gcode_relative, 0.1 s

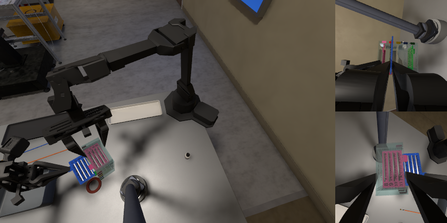R 122 -33 256, -33 32 -89, 21 94 26, 50. L 148 52 243, -60 -75 -28, 17 22 -96, 2. Camera -121 -56 653, 30 -43 -85, -82 -57 0

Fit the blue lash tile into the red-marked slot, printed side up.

T1 G91 G1 X0.0 Y0.0 Z0.0 A0.0 B0.0 C0.0 S44.7
T2 G91 G1 X0.6 Y-1.2 Z0.6 A0.1 B0.0 C0.3 S0.0
